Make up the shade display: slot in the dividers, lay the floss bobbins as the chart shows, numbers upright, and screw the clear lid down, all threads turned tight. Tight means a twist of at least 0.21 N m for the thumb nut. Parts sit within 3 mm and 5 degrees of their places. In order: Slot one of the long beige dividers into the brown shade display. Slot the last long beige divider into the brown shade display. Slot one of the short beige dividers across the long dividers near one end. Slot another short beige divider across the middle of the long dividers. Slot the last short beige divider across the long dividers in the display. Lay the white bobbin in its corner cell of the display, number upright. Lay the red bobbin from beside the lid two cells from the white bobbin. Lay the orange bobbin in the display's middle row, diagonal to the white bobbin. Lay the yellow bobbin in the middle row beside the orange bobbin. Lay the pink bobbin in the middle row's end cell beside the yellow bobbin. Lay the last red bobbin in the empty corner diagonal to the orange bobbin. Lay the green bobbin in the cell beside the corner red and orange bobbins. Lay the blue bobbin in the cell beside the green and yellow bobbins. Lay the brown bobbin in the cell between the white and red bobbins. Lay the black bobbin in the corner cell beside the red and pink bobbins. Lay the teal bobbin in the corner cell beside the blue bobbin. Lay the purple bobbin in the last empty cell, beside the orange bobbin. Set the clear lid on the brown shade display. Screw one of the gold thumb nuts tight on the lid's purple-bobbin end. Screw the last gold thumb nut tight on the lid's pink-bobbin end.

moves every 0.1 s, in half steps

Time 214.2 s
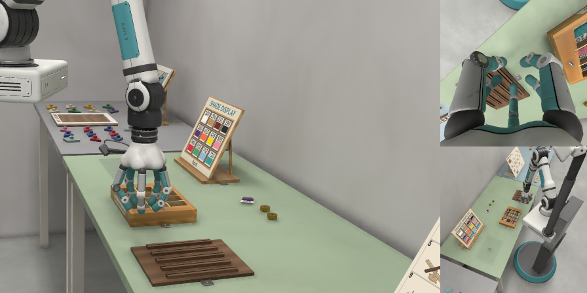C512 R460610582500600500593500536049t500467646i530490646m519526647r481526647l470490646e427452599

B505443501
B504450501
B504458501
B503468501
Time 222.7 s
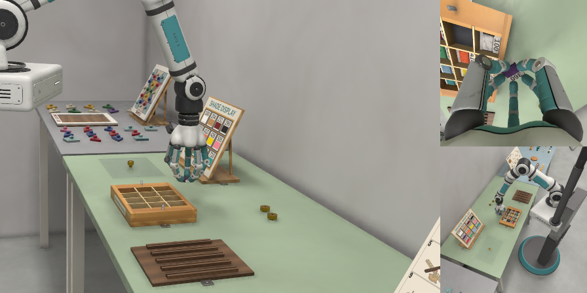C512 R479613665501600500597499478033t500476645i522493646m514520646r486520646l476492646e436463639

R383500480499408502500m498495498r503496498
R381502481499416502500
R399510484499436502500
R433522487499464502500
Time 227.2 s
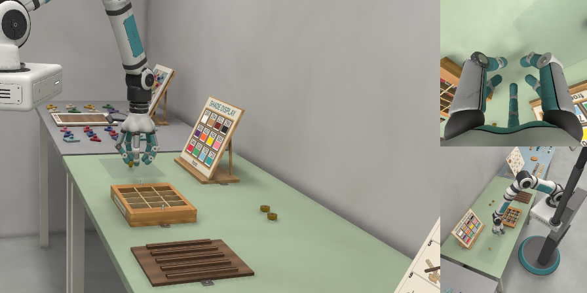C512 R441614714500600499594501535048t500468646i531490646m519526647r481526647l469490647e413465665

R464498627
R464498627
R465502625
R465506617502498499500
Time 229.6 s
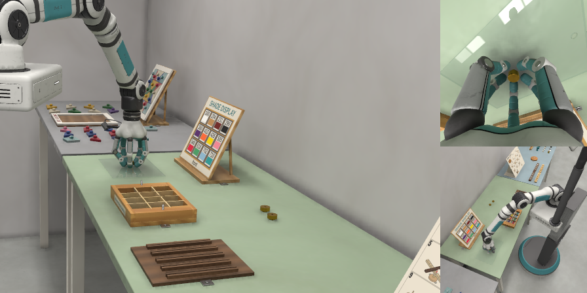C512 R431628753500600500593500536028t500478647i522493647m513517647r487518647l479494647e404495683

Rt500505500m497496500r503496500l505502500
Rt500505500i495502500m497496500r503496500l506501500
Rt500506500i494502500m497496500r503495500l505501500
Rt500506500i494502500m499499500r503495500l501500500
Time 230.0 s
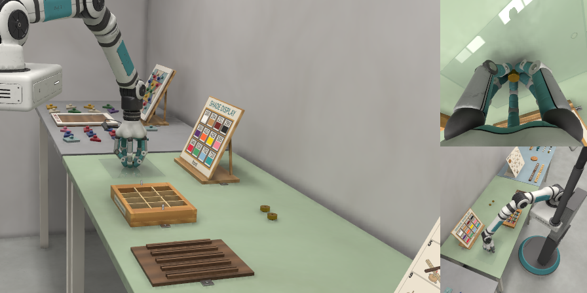C512 R431628753500600500593500536019t500483648i517494648m511514648r490514648l483495648e404495683

Rt500502499i498501499m498498499r501498499l503501499
Rt500508495i490504493m493490493r507491493l512504493
Rt500514491i481506487m487483487r512483487l521507487
Rt500518489i476508484m484479483r515479483l526508483
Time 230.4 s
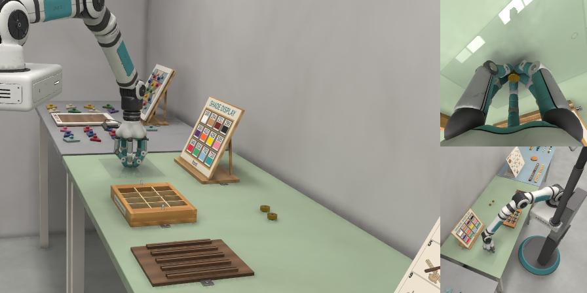C512 R431628753500600500593500536016t500485646i515495646m510513647r491513647l485495647e404495683

Rl525508484
Rm485480484
Ri478507485
hold
R499492498
R499472498
R500446494
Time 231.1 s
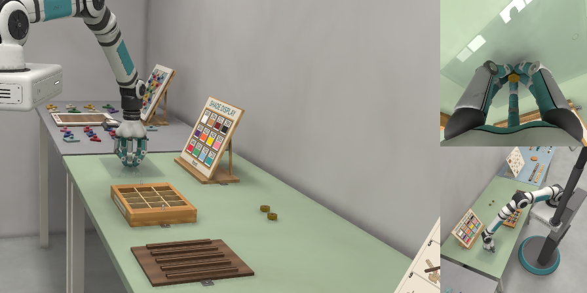C512 R431626753500600500593500536016t500485646i515495646m510513647r491513646l485495647e404494683

R506428470
R513424441
R522444415
R527470399
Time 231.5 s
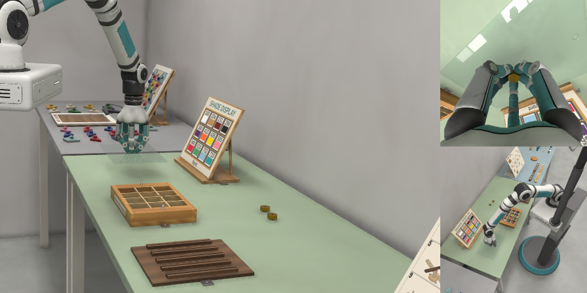C512 R434613742500600501593500536016t500485646i515495646m510513647r491513646l485495647e405477676

R527490389
R527496389
R528498387
R529496390
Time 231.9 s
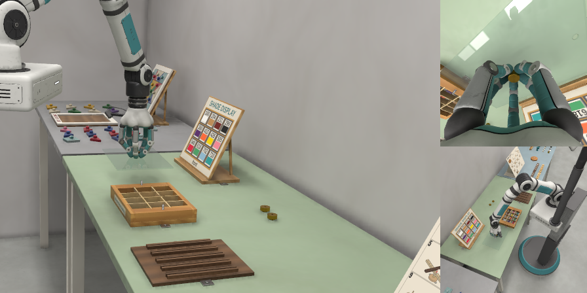C512 R440612718500600501593500536016t500485646i515495646m510513647r491513646l485495647e410466667

R527496389
R527496389
R528496387
R527496389
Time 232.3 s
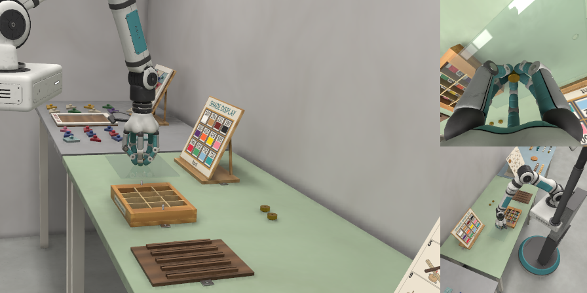C512 R447612695500600501593500536016t500485646i515495646m510513647r491513646l485495647e417459657

R527498389
R527496389
R527496389
R527496389
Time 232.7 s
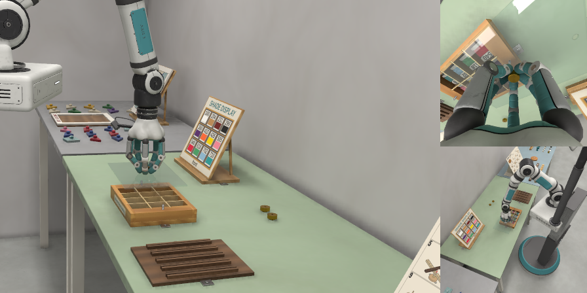C512 R453612671500600501593500536016t500485646i515495646m510513647r491513646l485495647e424455646

R527498389
R526500393
R521506414
R514510440
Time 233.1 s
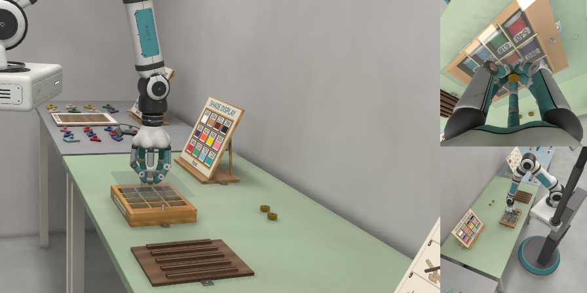C512 R458612651500600501593500536016t500485646i515495646m510513647r491513646l485495647e430453634

R506506469
hold
hold
hold
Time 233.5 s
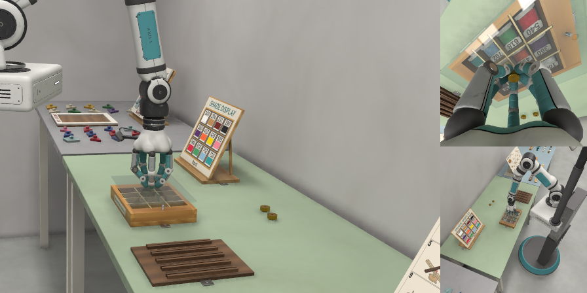C512 R459614646500600500593500536016t500485646i515495646m510513647r491513646l485495647e432454632

R500502500498498499500
R500506500499496498500
R498508499
R496506499
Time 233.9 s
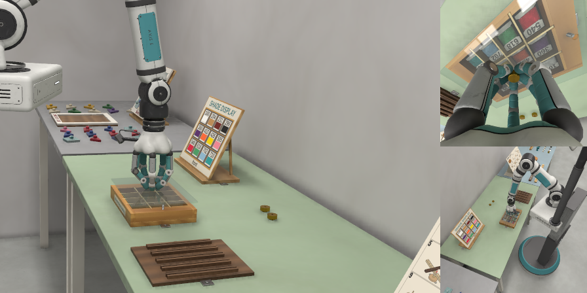C512 R460615646501600499593499538016t500485646i515495646m510513647r491513646l485495647e433455633

R497504497
R499504498
R499502498
hold
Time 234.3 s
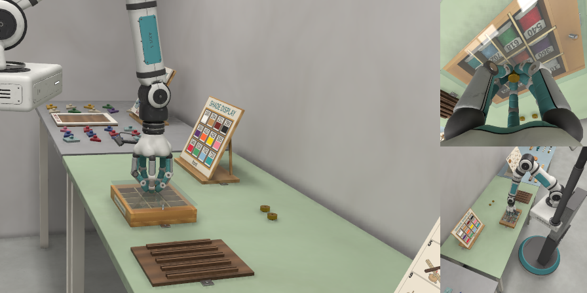C512 R460617646501600499593500538016t500485646i515495646m510513647r491513646l485495647e434456633

hold
R499502498
R499508498
R498508499
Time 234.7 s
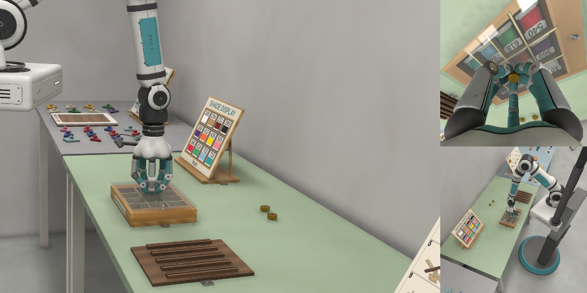C512 R460618646501600499593500538016t500485646i515495646m510513647r491513646l485495647e434457633

R498506499
hold
Ri478507486m484481484r515480484l524508484
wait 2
R499498498t500509495i489504494m492490493r508489493l513504493
Rt500499500i499500500m500499500r500499500l501500500
Ri501500500m501500500r500501500l499500500
Rm500501500
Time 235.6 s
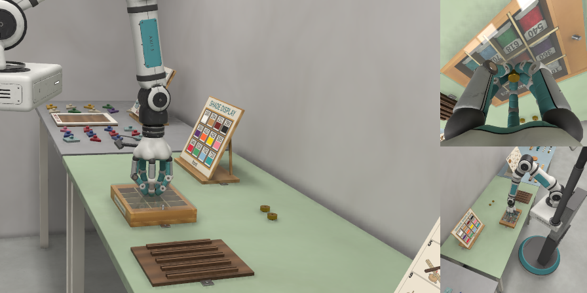C512 R460619646501600499593499538020t500483647i517495647m511515647r490515647l483495648e435458634

Rt500500499i500500499m500501499r500500499l500500499
Rt500499499i500500499r499501499l499500499
Rt500495499i504499499m502504499r497504499l495498499
Rt500491500i509497500m505507500r494507500l490497500
Ri509497500m505507500r495506500l491497500
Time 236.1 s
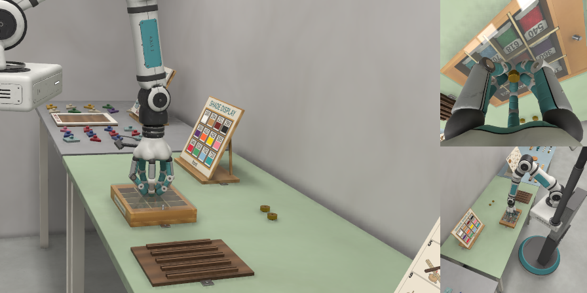C512 R460619646501600499593499538028t500478646i520494646m513518646r487518646l479494646e435458634

Ri506498500m503504500l495498500
Ri502499500
hold
R501484498
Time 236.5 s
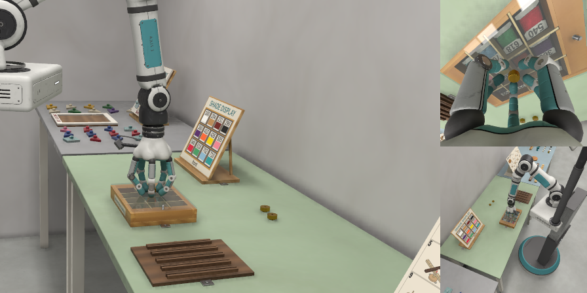C512 R460619646501600499593499538038t500473646i526492646m516522646r484522646l474492646e435458634

R502460499
R533454500500490500500
R585470506500474500500
R625488512499458502500
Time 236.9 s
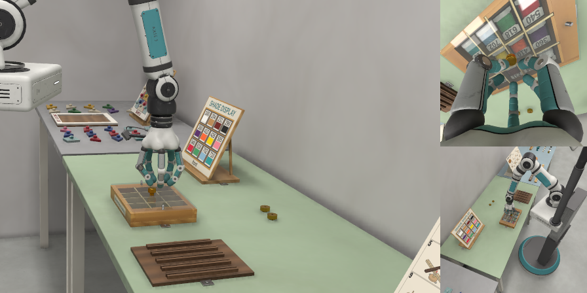C512 R468612647501600499589499546038t500473646i526491646m516522646r484522646l474492646e434455631

R637496513499446502500
R638498511500440500500
R636498511501436498500
R635498513501432498500
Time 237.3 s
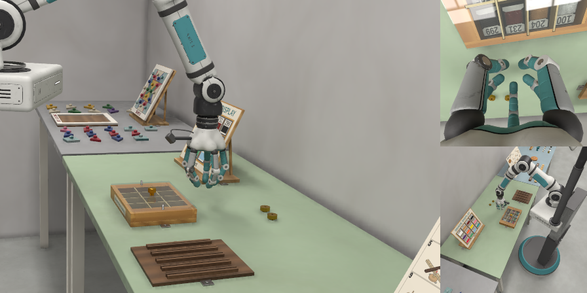C512 R498612650500600499561500579038t500473646i526491646m516522646r484522646l474492646e443466629

R635498513500432500500
R629500511500440500500
R615504512501452498500
R601508510503460497500
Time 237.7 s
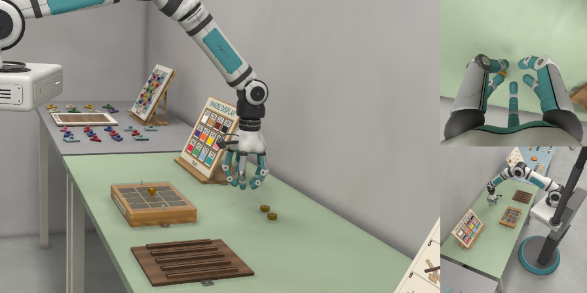C512 R526613653499600499522501598038t500473646i526491646m516522646r484522646l474492646e452484628

R579520506503470497500
R553532504501480498500
R526526503501490498500
hold
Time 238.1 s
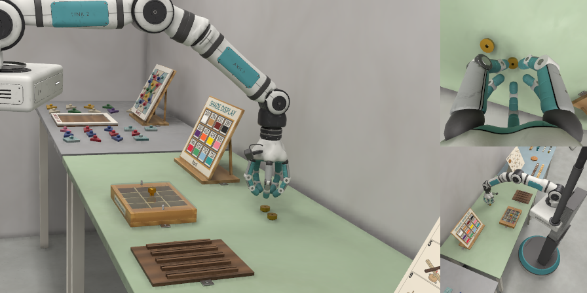C512 R539618654499600500505500600038t500473646i526491646m516522646r484522646l474492646e456501628

hold
R497496497
R497500497
R497518495
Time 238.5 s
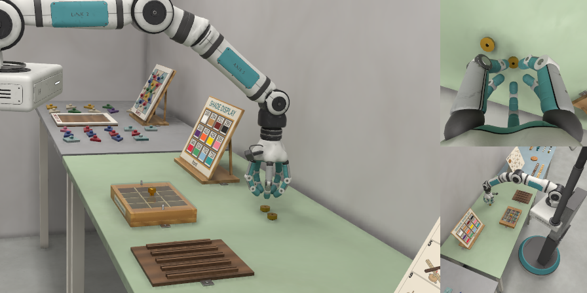C512 R539618654500600500505500600038t500473646i526492646m516522646r484522646l474492646e456501628

R495538495
R495544495
R499536496
R499524498
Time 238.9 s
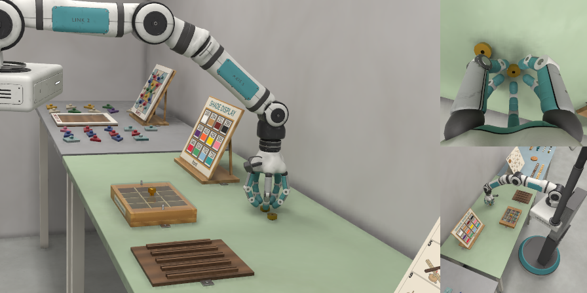C512 R538627653500600500505500600038t500473646i526491646m516522646r484522646l474492646e457508628

R499512498
hold
hold
hold
R496498499t500503500i498501500m499498500r501498500l502501500
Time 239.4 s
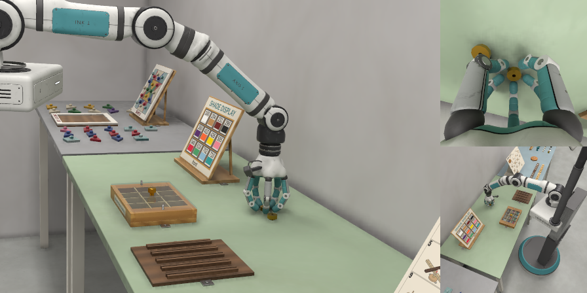C512 R539629653500600500505500600038t500473646i526491646m516522646r484522646l474492646e457510628

Rt500505500i496501500m498497500r503497500l504501500
hold
Rt500505500i496501500m498497500r503497500l504501500
Rt500505500i496501500m498497500r502496500l504502500
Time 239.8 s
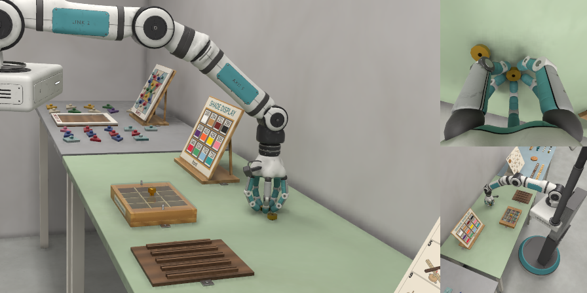C512 R538629653500600500505500600030t500478646i522493646m514519646r487519646l478493646e457510628

Rt500505500i496501500m498497500r502496500l504502500
Rt500501500i496502500m498497500r502496500l505502500
R499498498t500499500i496502500m500500501r499500500l505501500
Ri496502500r500500499l501500500
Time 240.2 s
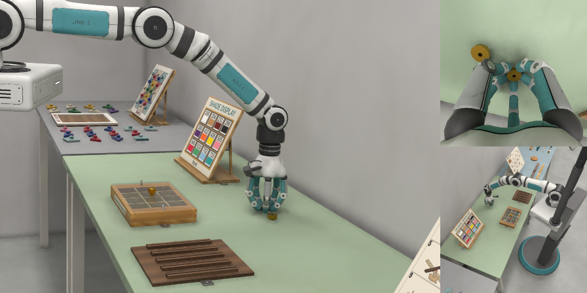C512 R538629653500600500505500600026t500480647i519494647m513517647r488517647l482494647e457510628

Rt500505498i497501498m497496498r503495498l504501498
Rt500508496i492503495m494492495r506491495l508503495
Rt500508497l509503495
hold
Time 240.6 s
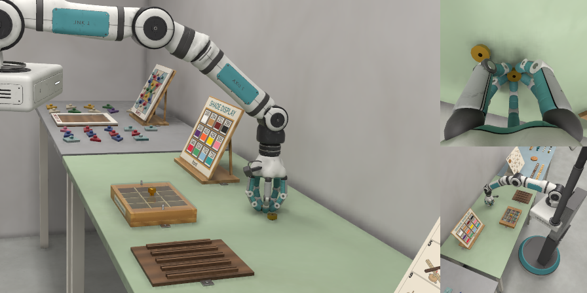C512 R539629653500600500505500600024t500482646i518494646m512517646r488517646l483495646e457510628

Rr506492496
hold
hold
R496470499500496500500
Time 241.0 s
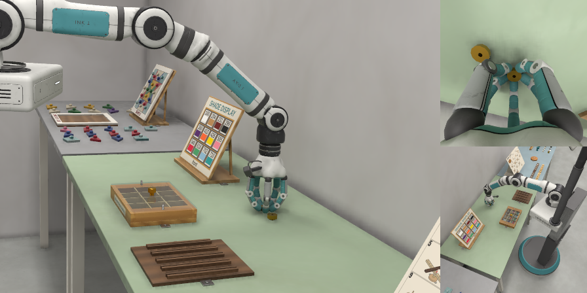C512 R539629653500600500505500600024t500482647i518494646m512517646r488517647l483495646e457510628

R492440500500490500500
R465424505500474500500
R435424510500456500500m495492496r506491495
R409440517500440500500t500508496i492503495r506490494l509503495
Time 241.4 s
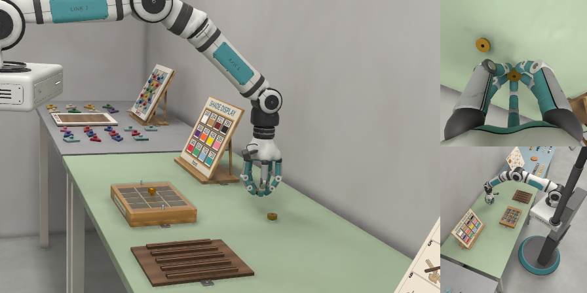C512 R532616655500600500486500599024t500482647i518494646m512517646r488517647l483495646e454491629

R387466522500424500500i490503495m494491495r507489494l510503495
R371488526499410502500t500509495i489504494m493490494r508488493l511503494
R365496526499402502500
R361498525500396500500i490504495
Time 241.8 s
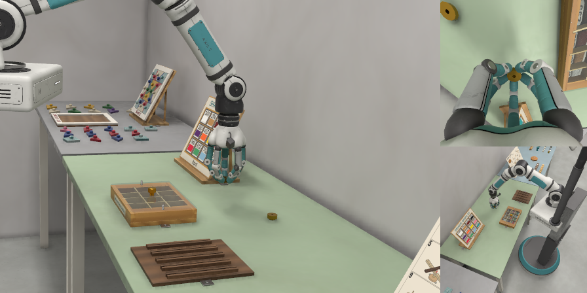C512 R506611660500600500430500571023t500482646i518494646m512517646r488516647l483495646e444471633

R361498525500394500500
R360498527499396502500
R360498527499400502500
R363500526499408502500
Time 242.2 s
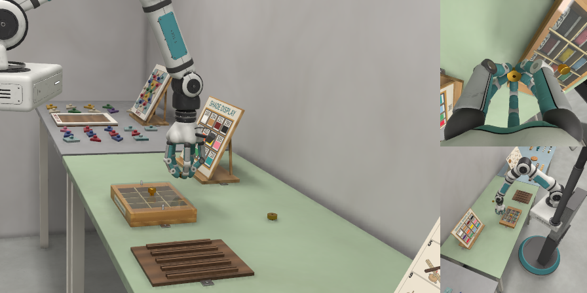C512 R480611666500600500401500511023t500482646i518494646m512517646r488516647l483494646e433460640

R365500526500418500500
R382506523500436500500
R415514515499460502500
R451516506501480502500
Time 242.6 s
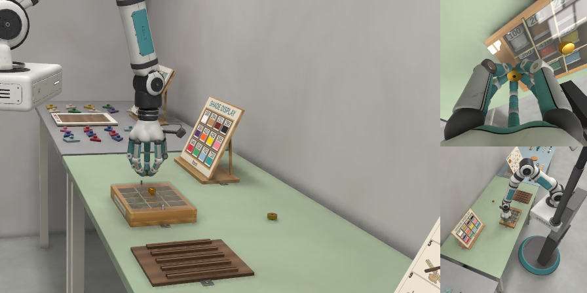C512 R453613672501600499409501458023t500482646i518494646m512517646r488516647l483494646e423456647

R479508501
hold
hold
R502504501
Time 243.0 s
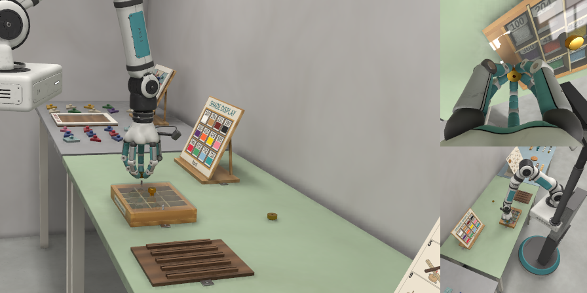C512 R449614672500600500412500453023t500482646i518494646m512517646r488516647l483494646e423456648

R502510501500500500500
R502510501
R501508498
R499504498
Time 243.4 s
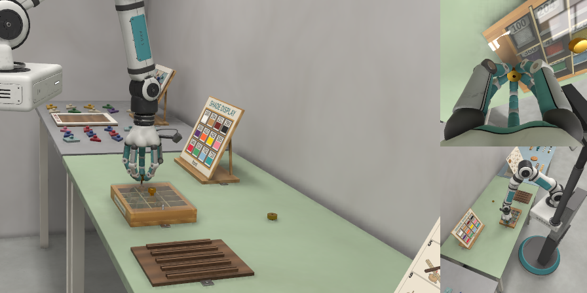C512 R450617673500600500412500453023t500482646i518494646m512517646r488516647l483494646e424458649

R497502497t500510495m494490494r508488492
hold
R499500498
hold
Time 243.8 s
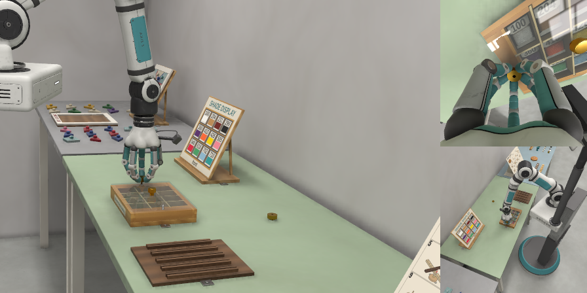C512 R450618673500600500412500453023t500482646i518494646m512516646r489516646l483494646e425459649

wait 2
R499500498
hold
R498500499500504500500
R498500499500522500500
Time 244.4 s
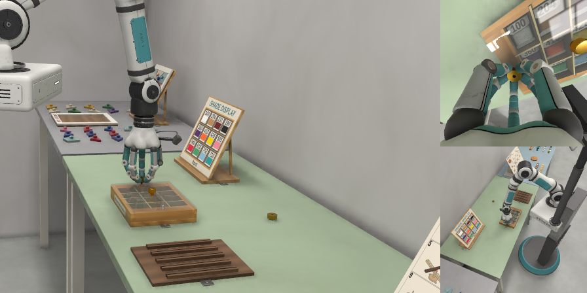C512 R450618673500600500411500454023t500482646i518494646m512516646r489516646l483494646e425459650

R499500498500546500500
R499498498500574500500
R499498498500596500500
R499498498500604500500i491504495r507487493l510502495
